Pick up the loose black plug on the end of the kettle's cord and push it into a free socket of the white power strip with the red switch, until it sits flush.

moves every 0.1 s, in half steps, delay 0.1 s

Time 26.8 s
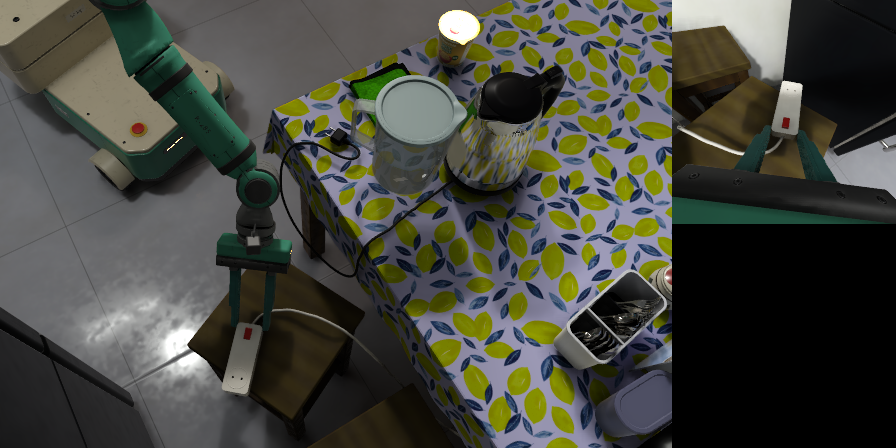C565 R470783333491574433401500513048e426667434

hold
R499500506
R498500512
R497500523500496500500e453500483
R499500533500492500497
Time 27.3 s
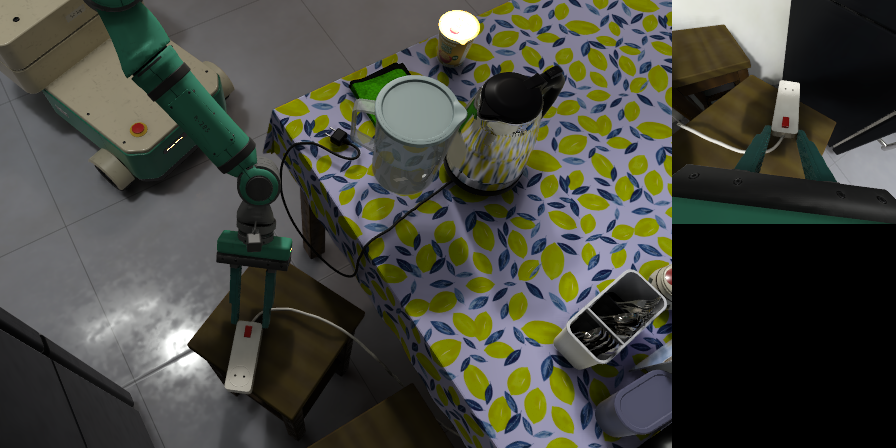C565 R470783335492574433401500512048e420667432

R498500541500490500500
R499500547500488500500
R497500549500486502500
R499500549500486502500
R501500544500488500500e453502497
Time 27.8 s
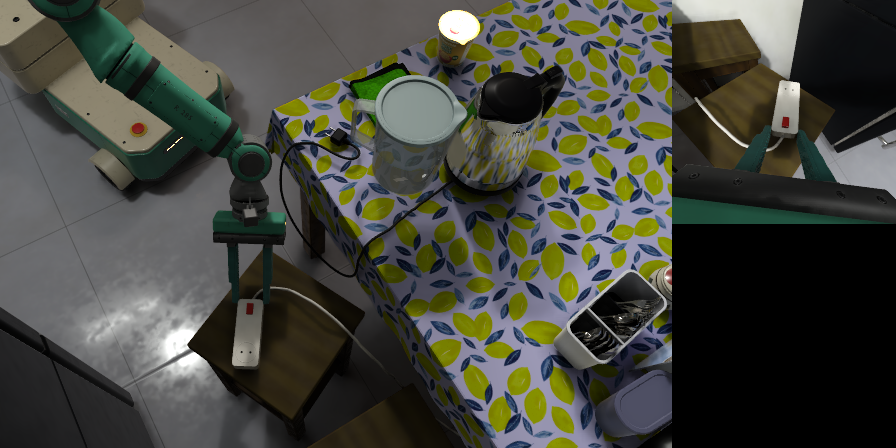C565 R469783348499574432400500501048e403670431

R500500538500490500500
R500500526500492500500
R500500516500494500500
R499500506
hold
